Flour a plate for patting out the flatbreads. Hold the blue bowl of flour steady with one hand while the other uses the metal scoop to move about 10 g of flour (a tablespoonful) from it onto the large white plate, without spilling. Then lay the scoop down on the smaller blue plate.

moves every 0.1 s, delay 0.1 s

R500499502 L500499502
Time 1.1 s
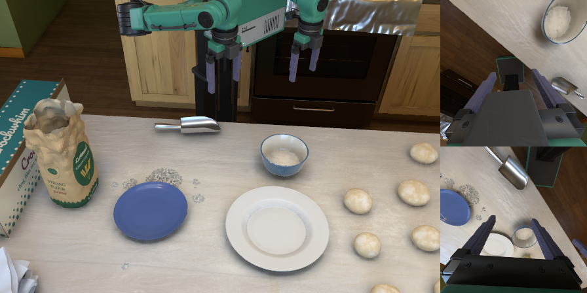C543 R503681505500600500576500565080e441645533 L562690532500600500424500435080e605644593

R500497502 L500497502
R500492502e500492500 L500491501e499492499
R500484502e500484500 L500484501e500484499
R500478502e500479499 L500478502e500479500
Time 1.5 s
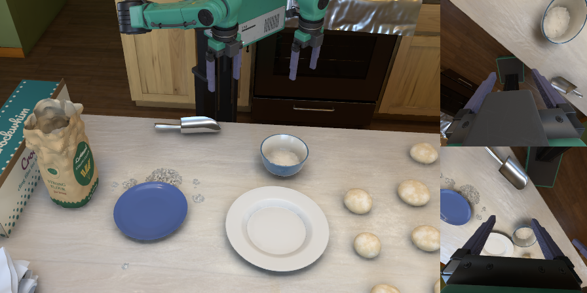C543 R503679505500600500576499565080e441643533 L563688532500600500424500435080e605642593

R500474502e501476500 L500474503e499477500
R500474502e501477500 L500475502e499478500
R500476502e501479500 L500477501e499480499
R500479501e500480500 L501479501e499481499
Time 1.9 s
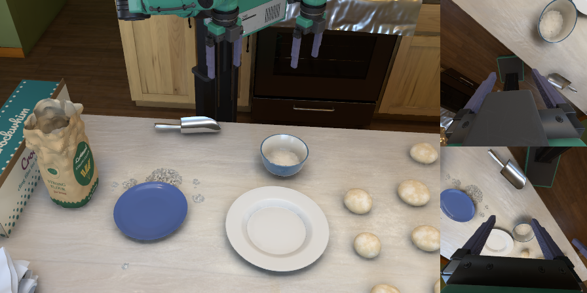C543 R503668505500600500576499565080e441633534 L562677532500600500424500435080e605633593

R500481501e500481500 L501481502e500482500
R500483502e500482500 L500483502e500482500
R500482502e500482500 L500482502e500482499
R500480502e500481499 L500480502e500481499
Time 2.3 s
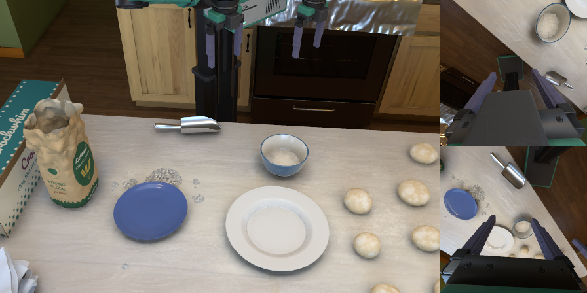C543 R503660505500600501576499565080e441625534 L563669532500600500424500435080e604624593

R500482502e499482499 L500483502e500481499
R500489502e499488500 L500490502e501487500
hold
hold
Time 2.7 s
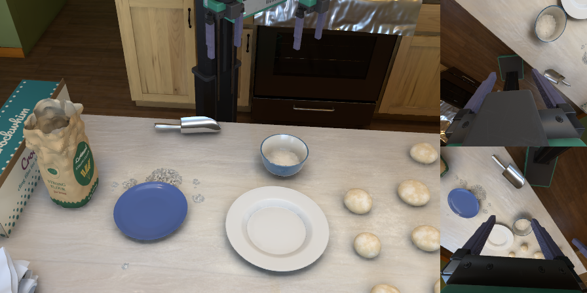C543 R503654505500600500576499565080e441617533 L562663533500600500424500435080e605616593

hold
R499499502
hold
R499500501500501500470 L499501500499499500460
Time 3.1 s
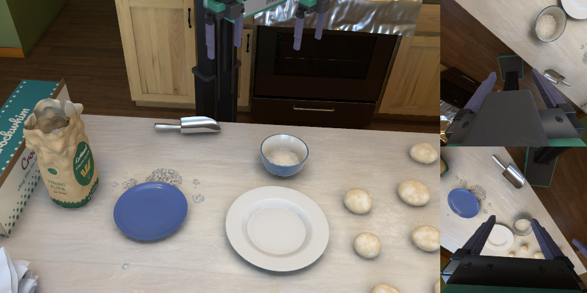C543 R503654505500600500576499565080e441617533 L563663532500600500424500435080e605616593

R497503499500504499500e498499503 L498507497499497501460
R494508495500507498500e494500507 L496516492498493502460
R491513490500511496500 L494526485496489503469
R487516488501515495500 L492533480495486504500
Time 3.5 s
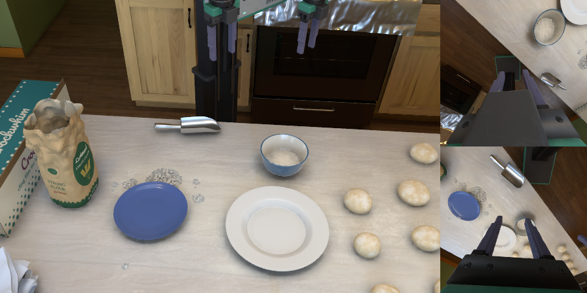C543 R501657503503600501581497559050e440617535 L561669529498600498429497429033e605618592

R484518488501517495500 L492537478496484504500
R483518490501517495500 L491538478496484505500
R482518493502517496500 L491538478495484505500
R481518496502518496500 L492538478495483505500
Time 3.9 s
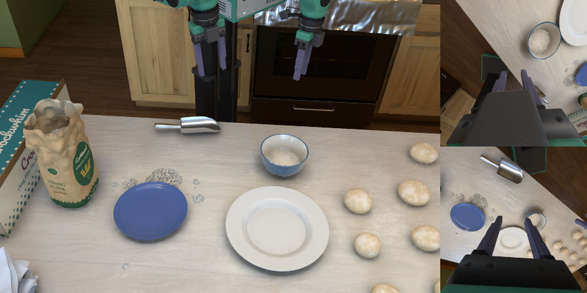C543 R494665497511599502592489536050e435615544 L557685519493599491448489415032e602626588

R480518498502517495500 L492538478495484506500
R480518500502517495500 L492537478495484506500
R479518502503517495500 L492536479496485506500e487519492
R478519505504517496500 L493531482496487505500
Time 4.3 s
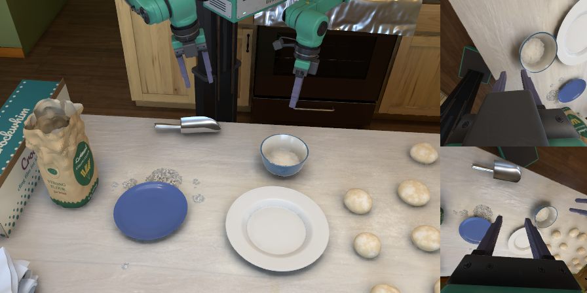C543 R486674496519598502598481510050e432613552 L554702508488598483472480406032e598636584

R479519506504517496500 L495521487497490504500
R480518508504516495500 L497512493498494503500
R481517511504516495500
R482518513505517496500
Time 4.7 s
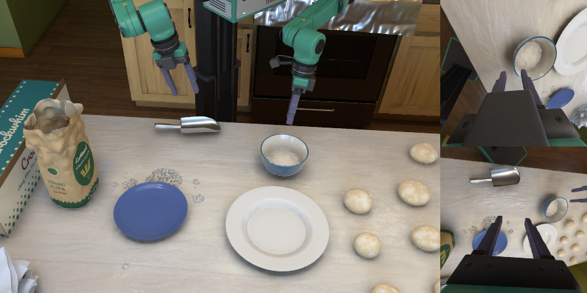C543 R476683498527596503595474483050e430613560 L552711503485597479485477404032e594642582

R482518514505517496500
R484518514505516496500
R485518516506516496500
R487518517507516495500
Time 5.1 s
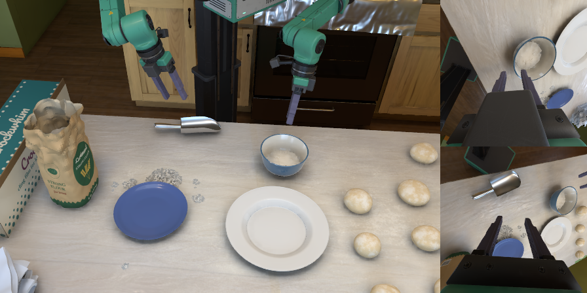C543 R468691503534594503586470457050e429613568 L552711503485596478485476404032e594642582

R489518518507516495500
R490518519507516496500
R493518520507515496500
R494518520507515496500
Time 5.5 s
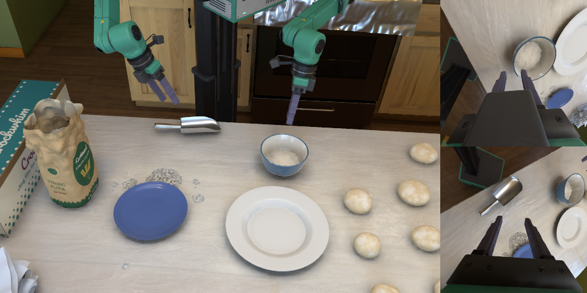C543 R463700511542591504570471435050e428614573 L552711503485596478485476404032e594642582

R494518519508515496500e500500505
R493518517508515496500e500500502
R491518515508515496500
R490518512509515495500
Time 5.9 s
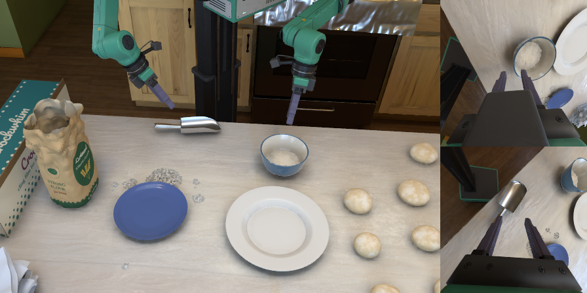C543 R460709518548587504550476417050e428615576 L552711503485596478485476404032e594642582

R488518509509515495500
R487518508509514496500
R486518508510514496500
R486518507510514496500
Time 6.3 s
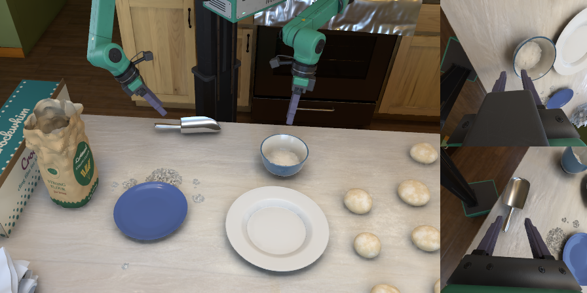C543 R455717522556583505529486405050e427620575 L552711503485596478485476404032e594642582

R487517506509513497500
R489514505508511497500
R492510504506508498500
R495505503503505499500
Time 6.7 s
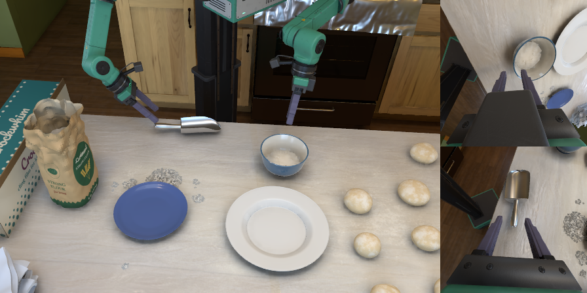C543 R449724524561579505510499401050e426625572 L552711503485596478485476404032e594642582

R498501502
hold
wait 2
R500499502
R500499503 L500499502
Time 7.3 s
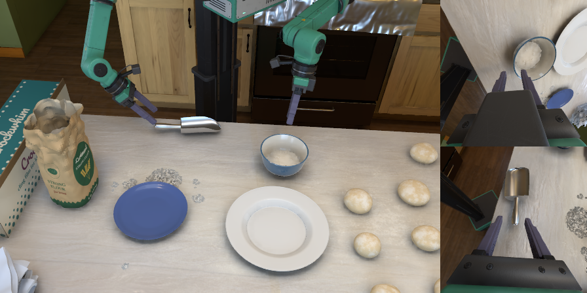C543 R448725524562578505507500400050e426627571 L552711503485596478485476404032e594642582

L500498503
hold
hold
hold
R502502501 L499503500
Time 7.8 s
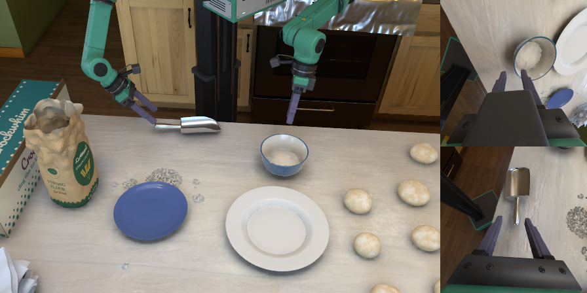C543 R448725525562578505507500400050e426626571 L552711503485596478485476404032e595642583

R504506500 L498507499
R506512499 L498512497
R507516500 L497516496
R509515500 L497518496
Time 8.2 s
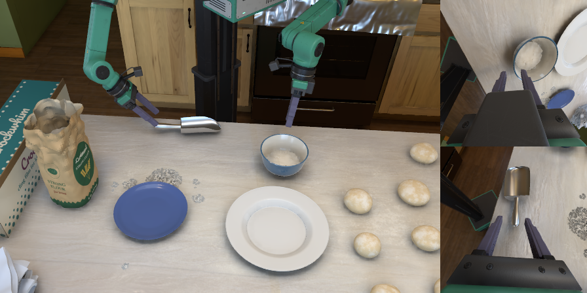C543 R450729524562578505507500400050e425628570 L551714502485596479485476404032e593644582

R510514501 L497517497
R510512502 L498515498
R509510502 L498513499
R507507502 L499510500
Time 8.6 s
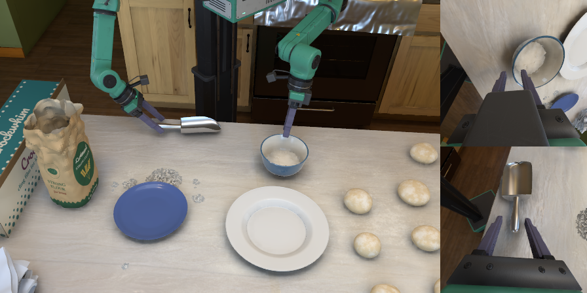C543 R454735524562578505507500400050e425632568 L550722500485596479485476404032e588648580

R504504502 L499506500
R502502502
hold
R500499501500499500500
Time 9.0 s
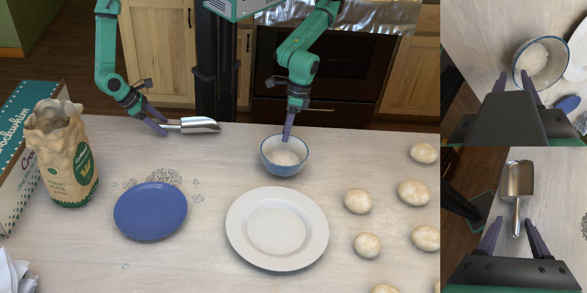C543 R456738524562578505507500400050e425634567 L549725499485596479485476404032e586650580

hold
L500499501
hold
R500499502500500500460 L500499502500500500468
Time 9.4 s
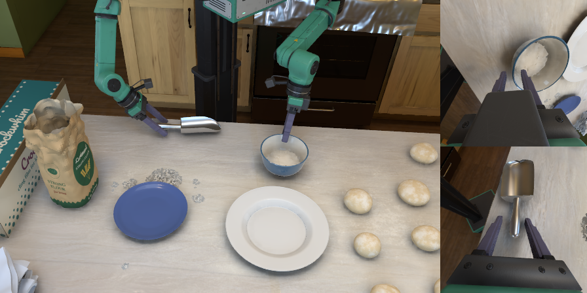C543 R456738524562578505508500400050e425634566 L549725499485596478485476404032e586650580

R500499502500500500460
R500499502500500500460
R501499501500500500460
R501499501500500500478
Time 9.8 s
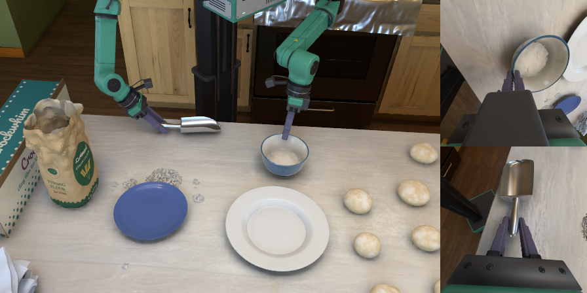C543 R456738524562578506508500400022e425634566 L549725499485597479485476404004e586650580

hold
hold
R500495502
R500491502
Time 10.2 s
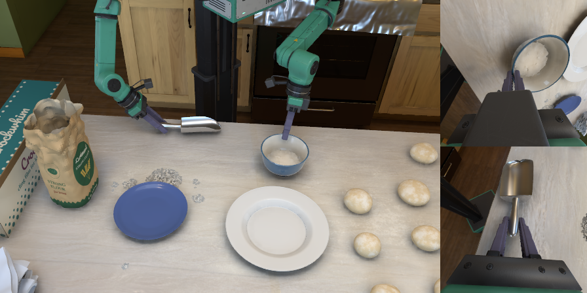C543 R456738524562578506508501400022e425634566 L549725499485597479485477404004e586650580

R500485501
R501479501
R501476502
R501477502
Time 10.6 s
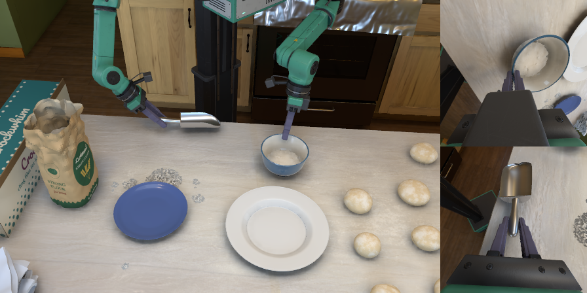C543 R456731524561579506508501400022e425630568 L549725499485597479485477404004e586650580

R500482501
R500488501
R501494501 L500499501
hold
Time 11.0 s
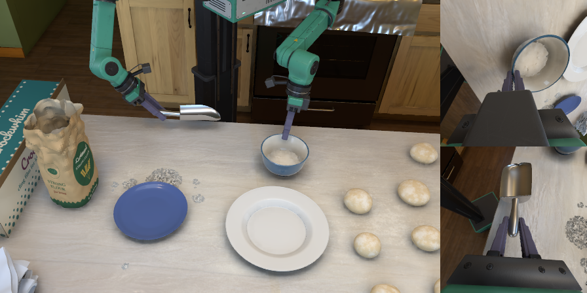C543 R456724524562579506508501400022e426625571 L549725499485597479485476404004e586650580

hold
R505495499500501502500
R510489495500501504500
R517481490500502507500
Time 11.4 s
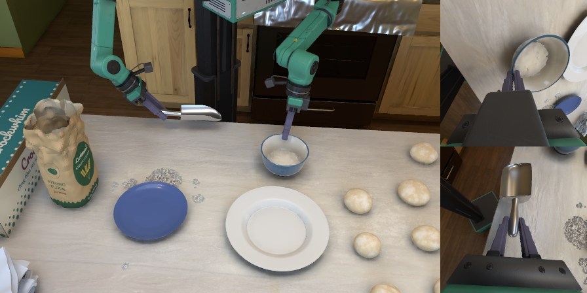C543 R458723523560580505507501400022e426623571 L549725499485597479485477404004e586650580

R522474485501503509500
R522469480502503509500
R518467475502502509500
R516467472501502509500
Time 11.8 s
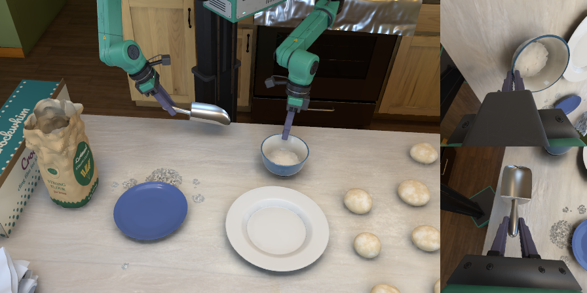C543 R466711515548588505503504400021e429613568 L549725499485597479485476404004e586650580

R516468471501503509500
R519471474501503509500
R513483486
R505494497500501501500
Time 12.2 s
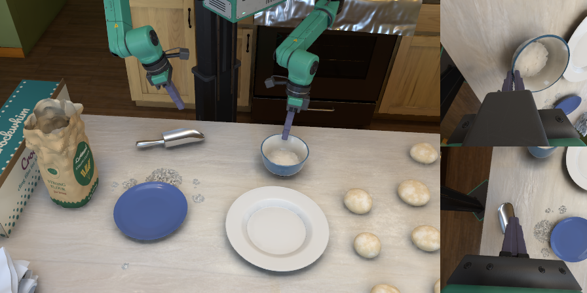C543 R474699503535594505499506400000e434604560 L549725499485597479485477404004e586650580

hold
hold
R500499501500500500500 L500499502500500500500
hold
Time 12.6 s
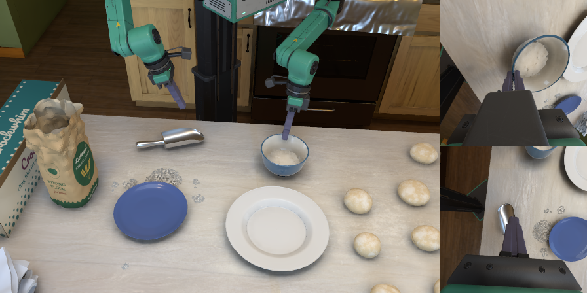C543 R474698503535594505498506400000e434604559 L549725499485597479485477404004e586650580

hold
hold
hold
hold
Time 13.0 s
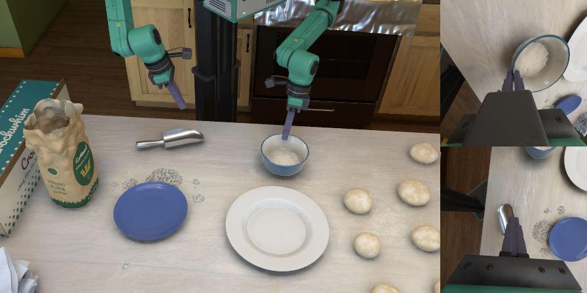C543 R474698503535594505498506400000e434604559 L549725499485597479485477404004e586650580

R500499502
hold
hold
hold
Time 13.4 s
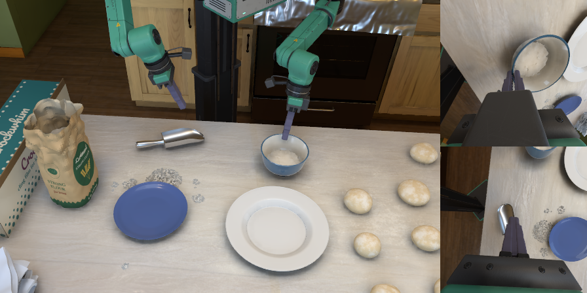C543 R474698503535594505498506400000e434604559 L549725499485597479485477404004e586650580

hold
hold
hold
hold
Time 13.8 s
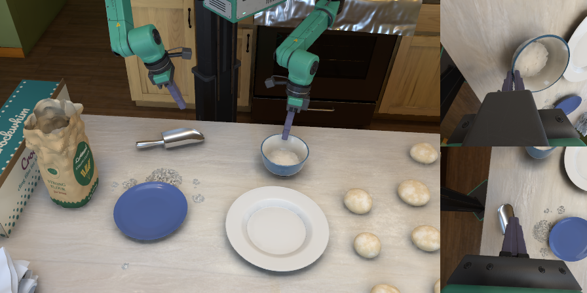C543 R474698503535594505498506400000e434604559 L549725499485597479485477404004e586650580

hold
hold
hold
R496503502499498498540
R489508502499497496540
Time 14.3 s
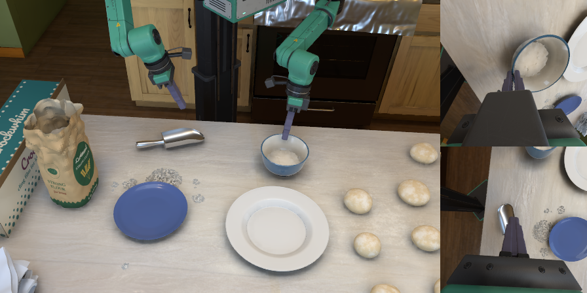C543 R474698503535594505498506400000e434604559 L549725499485597479485477404004e586650580

R481514502499495494540
R474519501498492492511
R470522501497491490500
R469524501496491489500
